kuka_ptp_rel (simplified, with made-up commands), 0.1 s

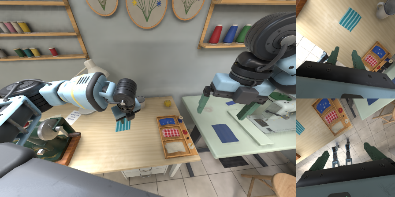R joints 108 35 -63 111 -78 115 -101, 402 -158 412, 0 0 -100, 0 -100 0, 110. L joints 102 41 -87 122 -105 101 -55, 421 190 253, 18 19 -96, 72 -69 0, 41. Torso joints 480. Base. Camera 144 19 651, 74 17 -65, 22 -97 0

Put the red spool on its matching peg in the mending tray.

R: PTP_REL {A1 0.01, A2 -0.09, A3 -0.04, A4 -0.10, A5 -0.04, A6 0.01, A7 -0.01}
L: PTP_REL {A1 -0.02, A2 0.06, A3 0.00, A4 -0.04, A5 -0.02, A6 -0.05, A7 -0.09}
SET_base({forward -8.2, left 17.8, turn_left -1.29})
